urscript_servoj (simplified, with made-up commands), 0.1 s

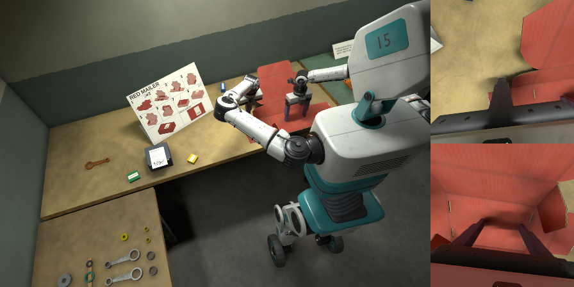R joints 92 3 -115 65 -72 72 -128, 493 -13 816, -11 -1 -99, 8 -100 0, 99. L joints 95 40 -112 83 -89 64 -132, 569 244 850, 17 -3 -99, 8 -100 4, 0. Torso joints 354. Base. Camera -380 553 1895, 60 -6 -80, -20 -98 -7
right: servoj([1.6010, 0.0550, -2.0123, 1.1306, -1.2511, 1.2558, -2.2326])
right: rq_move(57)
left: servoj([1.6581, 0.6954, -1.9484, 1.4453, -1.5558, 1.1205, -2.3035])
left: rq_move(255)
set_torso([0.354])
set_base([0.000, 0.000, 0.0000])

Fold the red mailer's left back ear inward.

right: servoj([1.5701, 0.0432, -2.0234, 1.1008, -1.2544, 1.2494, -2.2517])
right: rq_move(56)
left: servoj([1.5800, 0.6364, -1.8918, 1.2661, -1.4774, 1.0590, -2.4474])
set_torso([0.355])
set_base([0.000, 0.000, -0.0001])
